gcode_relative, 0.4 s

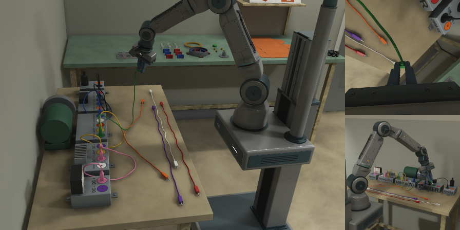R 483 -356 969, 8 -37 -93, 71 -63 31, 11. Base. Camera 715 1209 1580, -22 -85 -48, -97 22 5

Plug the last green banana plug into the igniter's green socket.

G91 G1 X56.3 Y9.5 Z6.2 A10.3 B-9.6 C-10.0 S0.0
